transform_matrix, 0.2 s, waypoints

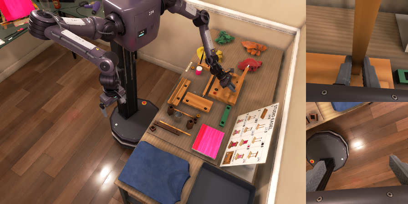R 320 -402 1147, 0 0 -100, 0 -100 0, 110. L 619 422 873, 79 24 -57, 29 -96 0, 17. Base. Camera 865 -723 2000, -41 45 -80, 71 70 3
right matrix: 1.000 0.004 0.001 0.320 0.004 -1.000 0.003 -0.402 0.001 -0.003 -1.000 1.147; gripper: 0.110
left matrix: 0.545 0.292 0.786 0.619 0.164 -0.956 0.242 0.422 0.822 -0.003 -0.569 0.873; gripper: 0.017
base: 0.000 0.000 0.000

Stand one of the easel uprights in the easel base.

right matrix: 1.000 0.004 0.000 0.321 0.004 -1.000 0.002 -0.402 0.000 -0.002 -1.000 1.147
left matrix: 0.559 0.287 0.778 0.618 0.166 -0.958 0.234 0.421 0.812 -0.002 -0.583 0.864; gripper: 0.000
